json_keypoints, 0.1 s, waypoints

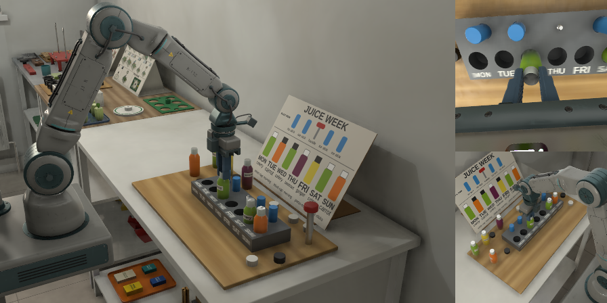R 519 -69 968, 0 0 -100, 1 -100 0, 21. Base. Camera -107 -1207 1576, 45 80 -38, 87 -49 1
{"arm": {"points": [518.7, -68.9, 1087.6, 519.1, -48.2, 967.6, 519.5, -89.3, 967.6]}, "base": [0.0, 0.0, 0.000]}

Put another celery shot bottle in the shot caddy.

{"arm": {"points": [519.4, -67.6, 1071.8, 519.1, -58.6, 951.7, 519.2, -78.6, 951.9]}}
